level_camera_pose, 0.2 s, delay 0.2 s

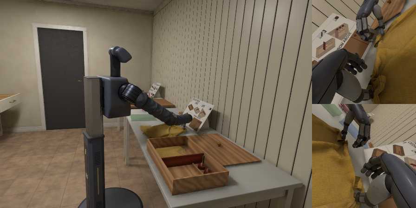R 281 561 1668, 13 89 43, -16 -41 90, 44, tips 15 17 124, 21 76 125, 4 76 125, -13 77 122, -28 79 109. L 188 565 1807, 45 89 -4, -77 41 48, 49, tips 16 -13 125, 21 -77 125, 4 -76 126, -13 -77 122, -28 -79 109. Base. Camera 605, 1 21 98, 100 -4 0
R570640667513589543484459590044t500500500i500500500m500500500r500500500l500500500 L547641702545589496423541548049t500500500i500500500m500500500r500500500l500500500 B500500500

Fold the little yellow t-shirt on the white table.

R567630662510591540483462591044t500499500i500501500m500499500 L541631701541591495422537550045t499495500i500501500r500501500
